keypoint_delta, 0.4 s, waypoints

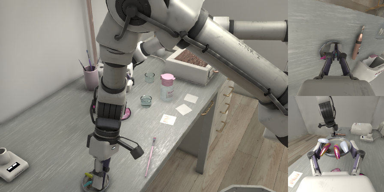R -99 467 740, -15 0 -99, -99 0 15, 75. L -122 585 447, -18 92 -34, -42 -39 -82, 4. Camera 610, 0 56 83, 100 0 0

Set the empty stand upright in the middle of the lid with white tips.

R500500500490500501509500499 L497467494507507512504502505
